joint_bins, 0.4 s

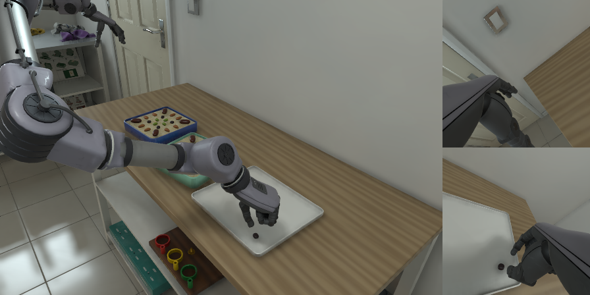R joints -25 57 89 24 -36 54, 367 -637 61, 0 0 -100, 84 -55 0, 10, tips 15 29 124, 22 64 126, 5 43 74, -11 40 66, -27 38 60. L joints -15 71 124 44 -57 39, 454 443 250, 0 0 -100, -100 0 0, 96, tips 15 12 123, 26 -105 124, 5 -106 125, -16 -106 122, -40 -102 103. Torso joints 697. Base. Camera -62 -1054 613, 52 69 -51, 80 -60 1

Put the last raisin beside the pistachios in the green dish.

142 109 116 124 127 111 26 128 128 128 128 128 128 128 128 128 128 128 128 128 128 128 126 132 128 128 131 130 255 128 128 128 128 128 128 128 128 128 128 128 128 128 128 128 128 128 128 128
